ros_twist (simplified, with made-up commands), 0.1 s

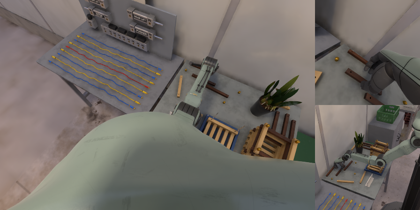R 657 -444 60, 0 0 -100, 75 -66 0, 35, tips 20 29 148, 31 84 150, 8 84 150, -14 48 80. Base. Camera 91 -12 878, 43 -8 -90, -19 -98 0

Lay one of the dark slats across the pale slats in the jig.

twist: {linear: {x: 0.011, y: -0.001, z: -0.100}, angular: {x: 0.00, y: 0.00, z: 0.00}}
gripper: {position: 0.036}
thumb: {thumb_x: 0.000, thumb_y: 0.000, thumb_z: 0.000}
index: {index_x: 0.000, index_y: 0.000, index_z: 0.000}
middle: {middle_x: 0.000, middle_y: 0.000, middle_z: 0.000}
ring: {ring_x: 0.000, ring_y: 0.000, ring_z: 0.000}
cmd_vel: {linear: {x: 0.000, y: 0.000}, angular: {z: 0.00}}
